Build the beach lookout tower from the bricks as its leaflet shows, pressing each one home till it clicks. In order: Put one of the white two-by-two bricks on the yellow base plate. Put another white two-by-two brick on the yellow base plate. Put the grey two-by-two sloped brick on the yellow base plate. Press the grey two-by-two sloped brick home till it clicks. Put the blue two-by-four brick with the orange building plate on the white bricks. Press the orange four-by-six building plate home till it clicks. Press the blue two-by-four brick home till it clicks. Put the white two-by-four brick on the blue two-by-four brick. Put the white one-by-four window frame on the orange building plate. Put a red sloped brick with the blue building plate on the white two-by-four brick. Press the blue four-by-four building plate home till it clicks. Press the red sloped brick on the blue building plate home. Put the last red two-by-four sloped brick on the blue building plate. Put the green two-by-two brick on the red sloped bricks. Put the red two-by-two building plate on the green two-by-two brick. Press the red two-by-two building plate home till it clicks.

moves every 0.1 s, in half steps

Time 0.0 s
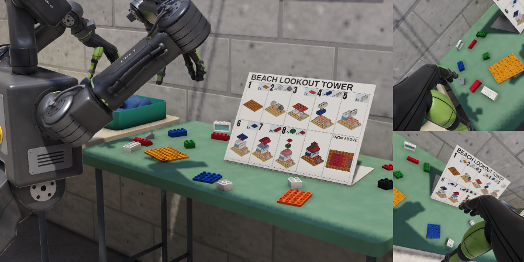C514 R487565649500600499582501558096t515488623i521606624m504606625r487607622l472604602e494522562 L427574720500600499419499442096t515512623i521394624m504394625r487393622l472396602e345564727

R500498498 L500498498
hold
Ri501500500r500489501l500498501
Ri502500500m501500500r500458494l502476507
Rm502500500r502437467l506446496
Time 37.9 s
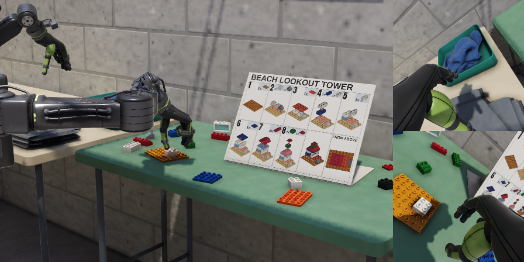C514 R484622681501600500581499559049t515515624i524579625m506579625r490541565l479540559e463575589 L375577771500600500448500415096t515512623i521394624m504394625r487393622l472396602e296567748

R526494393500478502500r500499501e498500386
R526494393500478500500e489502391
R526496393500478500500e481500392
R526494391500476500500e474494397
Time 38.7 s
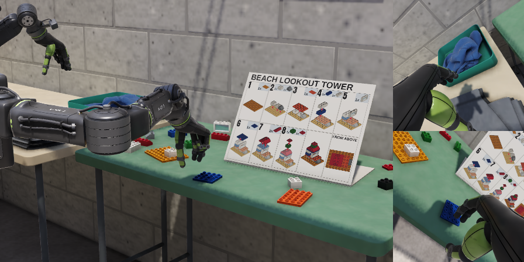C514 R495620635501600500557499582049t515515624i524579625m506579625r490540566l479540559e453575544 L375577771500600500448500415096t515512623i521394624m504394625r487393622l472396602e296567748

R528494391500476500500
R526494393500476500500
R526496393498476500500
R526494393498476500500
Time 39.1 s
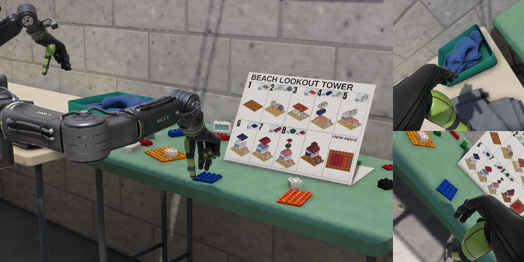C514 R501619612500600500542499591049t515515624i524579625m506579625r490540566l479540559e444575532 L375577771500600500448500415096t515512623i521394624m504394625r487393622l472396602e296567748

R526496393500476500500
R526494393500478500500
R525494395498482500500
R525494395498486500500
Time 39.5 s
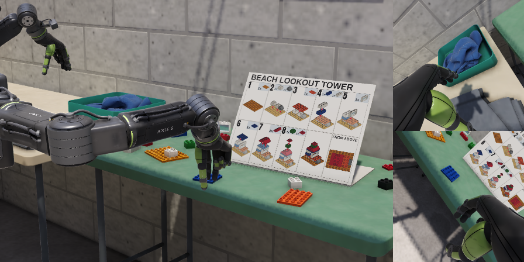C514 R507619588500600501527499596049t515515624i524579625m506579625r490540566l479540559e439574526 L375577771500600500448500415096t515512623i521394624m504394625r487393622l472396602e296567748

R522496400498490500500
R521496408500492500500
R518496428
R511498455
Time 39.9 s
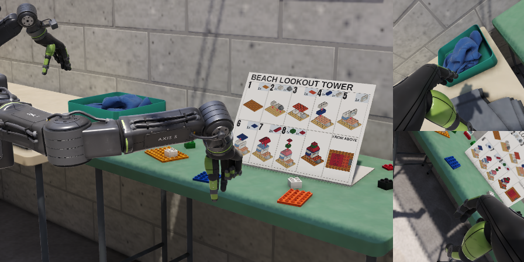C514 R512618569500600501521499598049t515515624i524579625m506579625r490540566l479540559e438574526 L375577771500600500448500415096t515512623i521394624m504394625r487393622l472396602e296567748

R505498481
R501496494
hold
hold
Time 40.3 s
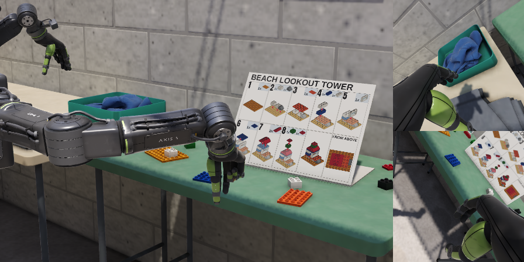C514 R512618566500600501521500598049t515515624i524579625m506579625r490540566l479540559e438574526 L375577771500600500448500415096t515512623i521394624m504394625r487393622l472396602e296567748

hold
hold
R498498502
R497498504
hold
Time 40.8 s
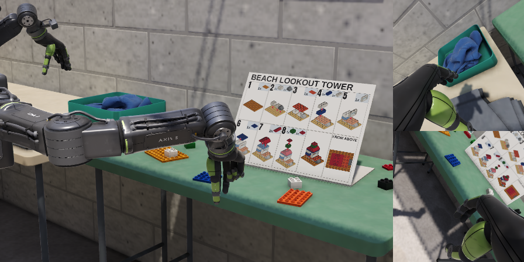C514 R512618566500600500521500598049t515515624i524579625m506579625r490540566l479540559e438574526 L375577771500600500448500415096t515512623i521394624m504394625r487393622l472396602e296567748

hold
hold
B503499502
B512497508
R502500502 B525493518
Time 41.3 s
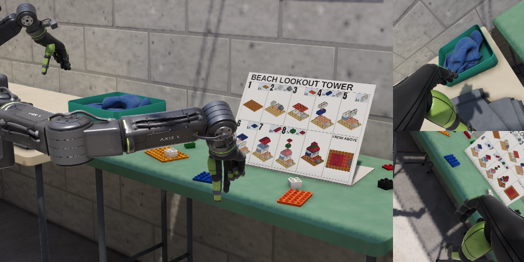C514 R514617568500600501520499598049t515515624i524579625m506579625r490540566l479540559e441574527 L375576772500600500449501414096t515512623i521394624m504394625r487393622l472396602e297567748

B538490527
B549488533
B555487537
B559486540
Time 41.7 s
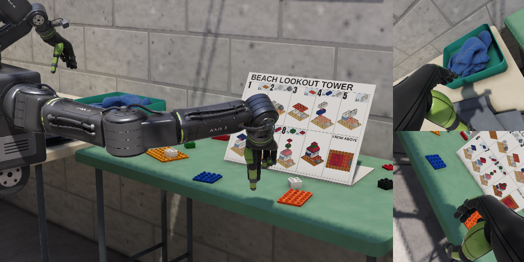C514 R538618593500600500511500599049t515515624i524579625m506579625r490540566l479540559e468574545 L380577782500600500457500410096t515512623i521394624m504394625r487393622l472396602e304567751

B558486541
B555487538
B548488534
B538490527
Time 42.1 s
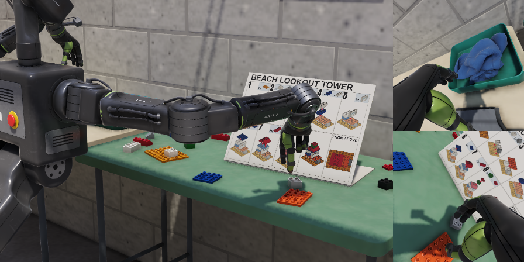C514 R563619625499600500500500600049t515515624i524579625m506579625r490540566l479540559e499574569 L385577795500600500467500405096t515512623i521394624m504394625r487393622l472396602e312567755

B527493519
B514497510
hold
hold
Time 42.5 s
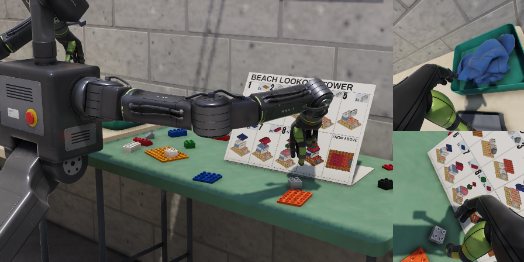C514 R569618636499600500496500600049t515515624i524579625m506579625r490540566l479540559e507574577 L385577799500600500471500404096t515512623i521394624m504394625r487393622l472396602e313567756

hold
hold
hold
hold
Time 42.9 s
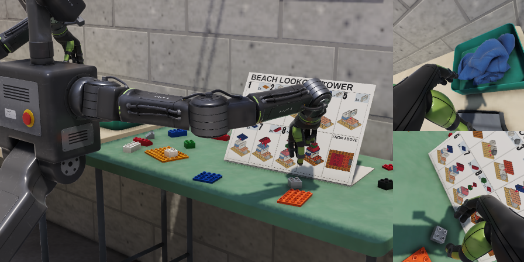C514 R569618636500600500496500600049t515515624i524579625m506579625r490540566l479540559e507574578 L384577799500600500471500404096t515512623i521394624m504394625r487393622l472396602e314567757

hold
hold
R497510504
R499526508
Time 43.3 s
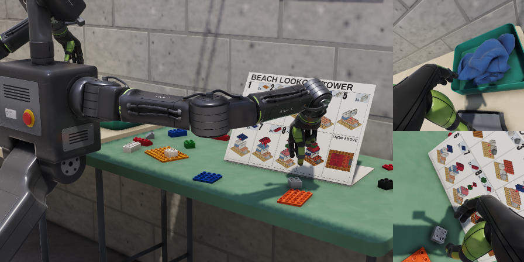C514 R569619636500600500496500600049t515515624i524579625m506579625r490540566l479540559e507574578 L384577799500600500471500404096t515512623i521394624m504394625r487393622l472396602e314567757

R499532508500498500500
R499530504
R500518502
hold
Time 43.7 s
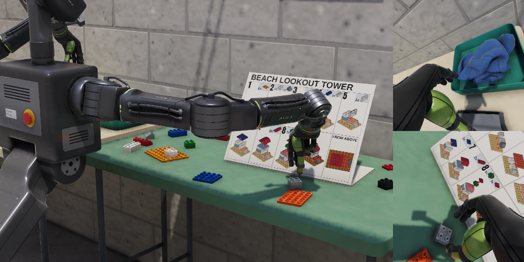C514 R569625637499600500495500600049t515515624i524579625m506579625r490540566l479540559e508575578 L384577799500600500471500404096t515512623i521394624m504394625r487393622l472396602e314567757

hold
hold
R494514497498492498500t500503500i500499500m500499500
R489532494498486498500t501509500i499496500m500496500r500500499l500500499
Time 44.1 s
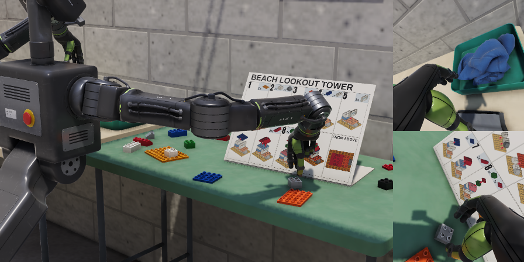C514 R568628637501600500491500600047t515516624i524579625m506578625r490540566l479540559e508575579 L384577799500600500471500404096t515512623i521394624m504394625r487393622l472396602e314567757

R490542496500488500500t500503500i500498500m500499500r501500500l500499500
R496540499500494500500t500509499i500495499m500495499r500501498l500500499
R500524500t499497500i500499500m500500501r500500501l500500501
Rm500500501
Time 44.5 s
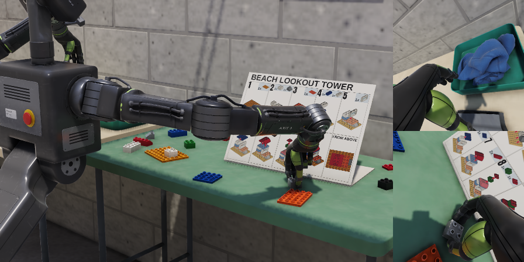C514 R568635636500600500487500599039t515521624i524575625m506575625r490540565l478539559e508577579 L384577799500600500471500404096t515512623i521394624m504394625r487393622l472396602e314567757

R498498500t500495501
Rt500504500i500496500m500494499
Rt500505500
Rt500505500i500495500m500495500
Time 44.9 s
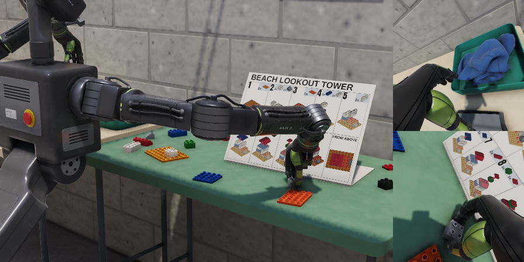C514 R567635636500600500487500599034t515522624i523572625m506571625r490540566l478539560e508577579 L384577799500600500471500404096t515512623i521394624m504394625r487393622l472396602e314567757

Rt500504500i500496500m500496500
Rt500503500i500496500m500496500
Rt500501500i500496500m500495500
Rt500499500i500495500m500501500
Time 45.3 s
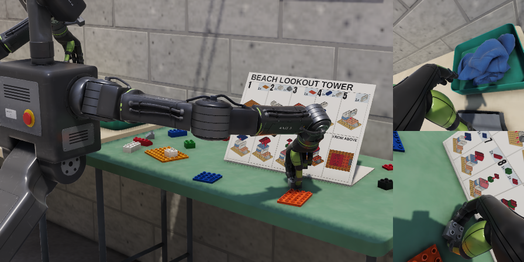C514 R567635636500600500487500599029t515523624i524568625m506567626r490540566l478539560e508577579 L384577799500600500471500404096t515512623i521394624m504394625r487393622l472396602e314567757

Rt500505499i500499500m500499499r500500499
Rt501513497i500497499m500496498r500500497l501500498
Rt502520495i499494498m500492497
Ri499492497m500491497r500500497l501500497
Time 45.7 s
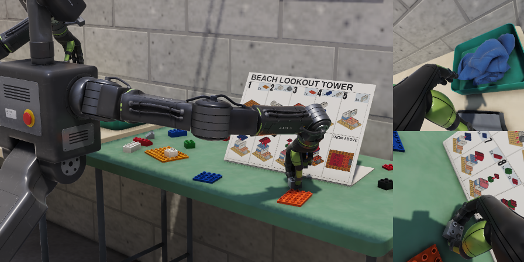C514 R567635636500600500487500599027t515526624i524568625m507568625r490540564l479539558e508577579 L384577799500600500471500404096t515512623i521394624m504394625r487393622l472396602e314567757

Ri499491498m499490497r500500497
Ri499491498r500500497l501500498
Rt502518495r500500497l501500498
Rr500500497l500500498
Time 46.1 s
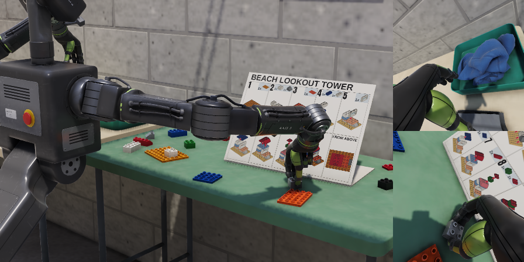C514 R567635636500600500487500599026t515526624i524567625m506567625r490540560l479539555e508577579 L384577799500600500471500404096t515512623i521394624m504394625r487393622l472396602e314567757

R498494500
R498478500m500491497r500501498l500500498
R498458502
R493432507500502500500
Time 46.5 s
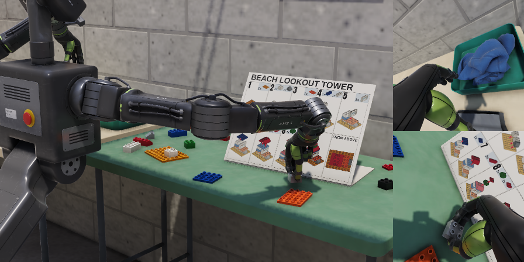C514 R567629637500600500487500599026t515526624i524567625m506567625r490540558l479539553e508576579 L384577799500600500471500404096t515512623i521394624m504394625r487393622l472396602e314567757

R485410516500506500500t501518495r500501499l500501499
R472404534500510500500
R459414554500516500500
R448440571500520500500r499501499l500501499
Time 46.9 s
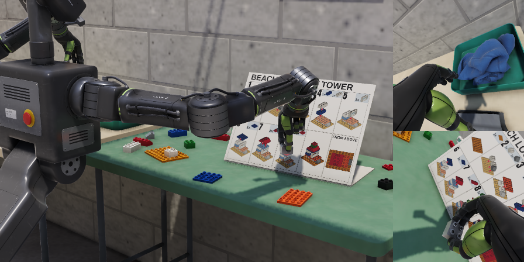C514 R561610646501600500497500600026t515526624i524567625m506567625r490541557l478540552e507573577 L384577799500600500471500404096t515512623i521394624m504394625r487393622l472396602e314567757

R440462583500524500500
R437480589500530500500
R432492592502532502500r500501499
R431498590502532502500
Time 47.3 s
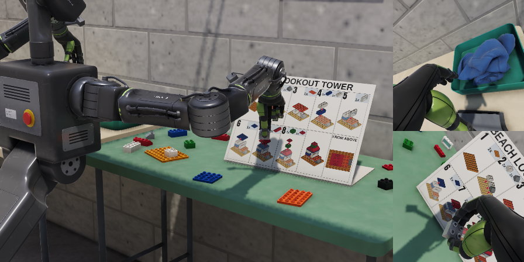C514 R547607665501600499518501598026t515526624i524567625m506567625r490542556l478541551e507573577 L384577799500600500471500404096t515512623i521394624m504394625r487393622l472396602e314567757

R429498590502532500500
R428498583502532500500e520498538 Le502500500
R422498580502532502500e527498547
R417498576500532502500e529498557
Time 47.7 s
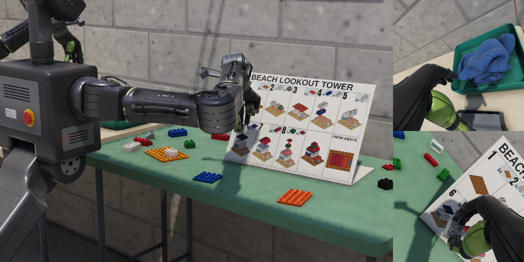C514 R531607683501600499541500591026t515526624i524567625m506567625r490543556l478541551e512573585 L384577799500600500471500404096t515512623i521394624m504394625r487393622l472396602e314567757

R412500569500532502500e527500569
R406498564502534500500e525496581
R405500557500534500500e525496593
R402498553500532500500e521492607
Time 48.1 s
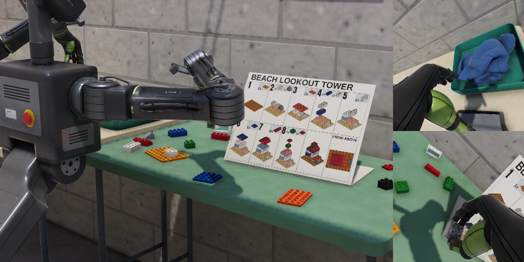C514 R511607697501600499562500579026t515526624i524567625m506567625r490543556l478541551e518573603 L384577799500600500471500404096t515512623i521394624m504394625r487393622l472396602e314568757

R401498551500532502500
R399500546502532502500
R398504542500530502500
R398512542500524500500e481478631
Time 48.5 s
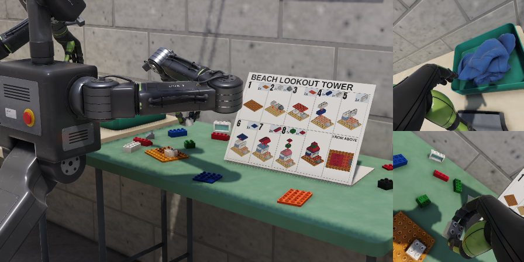C514 R489607707501600499577500563026t515526624i524567625m506567625r490543556l478541551e519571630 L384577799500600500471500404096t515512623i521394624m504394625r487393622l472396602e314567757

R400524540500520500500e465458626
R415546535500516502500e463456601
R435566526500512502500e467482580
R461568514e480510549
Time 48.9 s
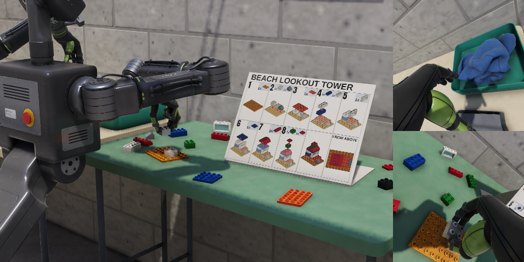C514 R472619715501600499584500555026t515526624i524567625m506567625r490543556l478541551e512564652 L384577800500600500471500404096t515512623i521394624m504394625r487393622l472396602e314567757

R485556504500504500500
R498530500
hold
hold
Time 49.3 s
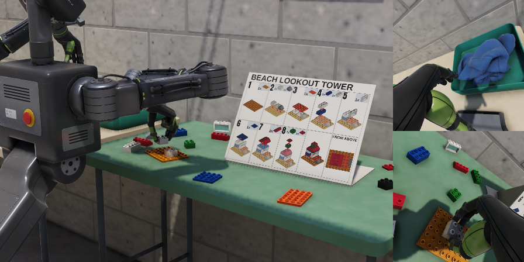C514 R471625715501600499584500554026t515526624i524567625m506567625r490543556l478541551e510568656 L384577799500600500471500404096t515512623i521394624m504394625r487393622l472396602e314567757

hold
hold
R501498496
R503498494
hold
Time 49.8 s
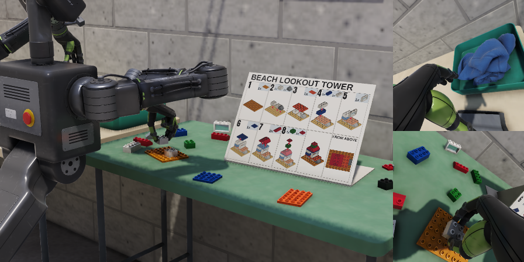C514 R471625715501600499584500554026t515526624i524567625m506567625r490543556l478541551e510568656 L384577800500600500471500404096t515512623i521394624m504394625r487393622l472396602e314567757

hold
hold
R502510500502500502500
R506524501502502502500
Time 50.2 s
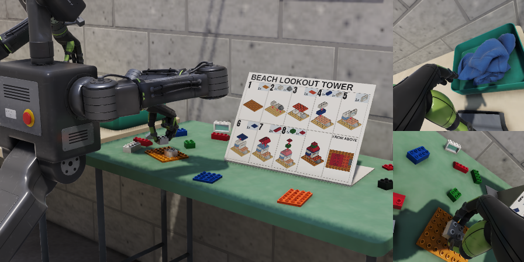C514 R471626715500600499584500554026t515526624i524567625m506567625r490543556l478541551e511569655 L384577800500600500471500404096t515512623i521394624m504394625r487393622l472396602e314567757

R506528499
R502524498
R500514498
hold
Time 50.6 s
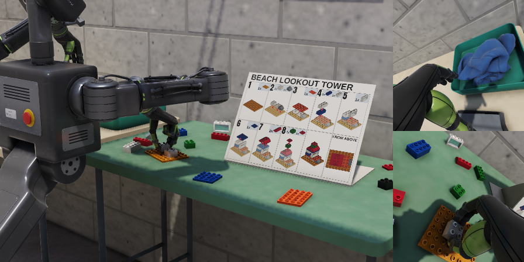C514 R472631715500600499585500553026t515526624i524567625m506567625r490543556l478541551e511572655 L384577800500600500471500404096t515512623i521394624m504394625r487393622l472396602e314567757

hold
hold
R501500496
R503502496
R501502496500500498500
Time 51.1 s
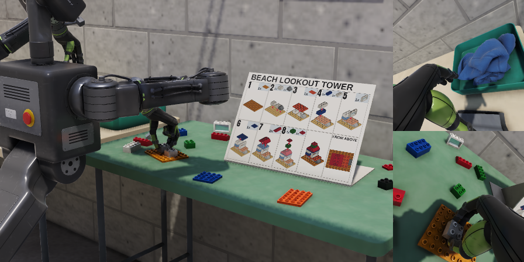C514 R472632715500600499585500553026t515526624i524567625m506567625r490543556l478541551e511572655 L384577800500600500471500404096t515512623i521394624m504394625r487393622l472396602e314567757

R500502498
hold
R503500496
R505502497
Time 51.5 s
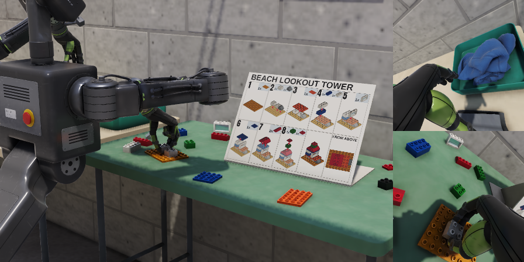C514 R472632715501600499585499553026t515526624i524567625m506567625r490543556l478541551e511573655 L384577800500600500471500404096t515512623i521394624m504394625r487393622l472396602e314567757

R504502499
R502502500
R498504500
hold
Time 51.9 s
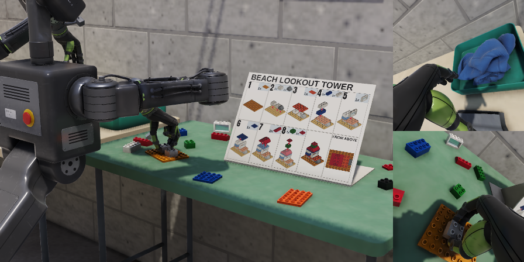C514 R473632715501600500585499553026t515526624i524567625m506567625r490543556l478541551e511573655 L384577799500600500471500404096t515512623i521394624m504394625r487393622l472396602e314567757

R498506498
R499506496
R500498498500500500500
R498500500
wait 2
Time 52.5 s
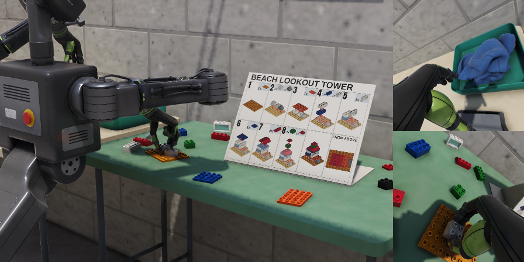C514 R472632715502600500585499553026t515526624i524567625m506567625r490543556l478541551e511573656 L384577799500600500471500404096t515512623i521394624m504394625r487393622l472396602e314567757

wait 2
R498502498t502520494i498489497m500490496
R498506498t504531489i498484495m499484494
R499510496t504534487i498482494m499483493
R497512495t504535486m499483493
R497516495
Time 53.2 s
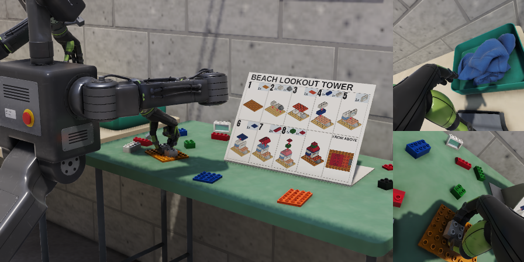C514 R472632715502600500585498553025t515526624i524567625m506567625r490543556l478541551e511573656 L384577799500600500471500404096t515512623i521394624m504394625r487393622l472396602e314567757

R497520493m500482493
R497524493
R497528493
R502500500500500500500
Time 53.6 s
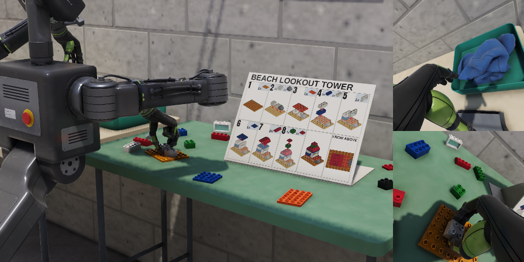C514 R472632715502600501585497552025t515527624i524567625m507567625r490543556l478541551e511574656 L384577799500600500471500404096t515512623i521394624m504394625r487393622l472396602e314567757

R500498498498498502500
hold
hold
hold
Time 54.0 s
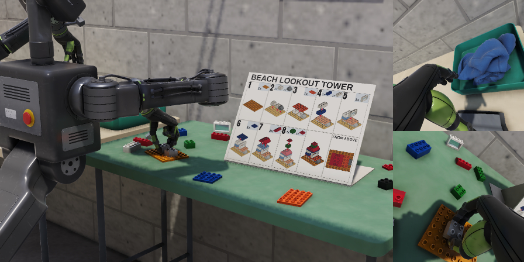C514 R472632716502600500585498553025t515527624i524567625m507567625r490543556l478541551e511573656 L384577800500600500471500404096t515512623i521394624m504394625r487393622l472396602e314567757

hold
R499500496500502502500
R497498495500504502500
R497498495500504502500
R498498498500504500500
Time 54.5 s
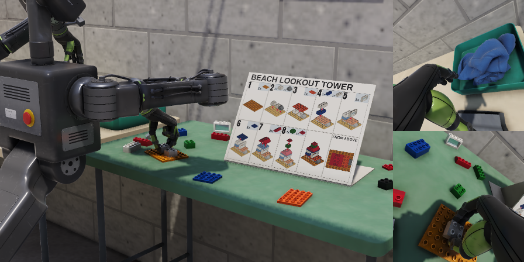C514 R472632715501600500586499551025t515526624i524567625m507567625r490543556l478541551e510574656 L384577800500600500471500404096t515512623i521394624m504394625r487393622l472396602e314567757

hold
R500498498
hold
hold
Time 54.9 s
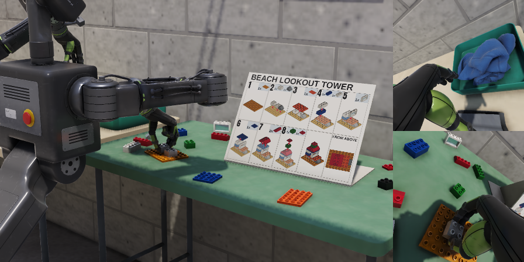C514 R472632715501600500586499550025t515526624i524567625m507567625r490543556l478541551e510574657 L384577800500600500471500404096t515512623i521394624m504394625r487393622l472396602e314567757

R500496498
R502494498
hold
hold
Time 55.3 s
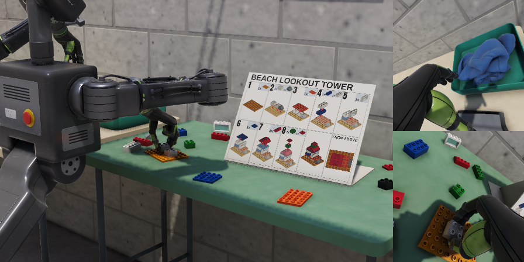C514 R472631715501600500586499550025t515526624i524567625m507567625r490543556l478541551e510573656 L384577800500600500471500404096t515512623i521394624m504394625r487393622l472396602e314567757

Rt505535485i497483494r500501500l500501500
hold
hold
R500500498
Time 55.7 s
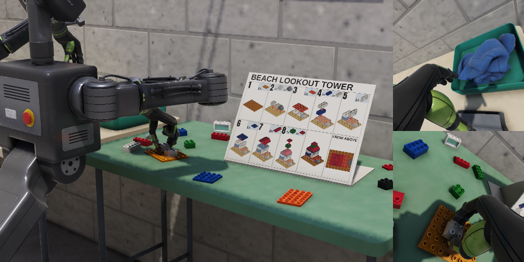C514 R472631715501600500586499550025t515527624i523567625m507567625r490543556l478542551e510573656 L384577800500600500471500404096t515512623i521394624m504394625r487393622l472396602e314567757

R502502498
R501502496
R499502496
R501500496
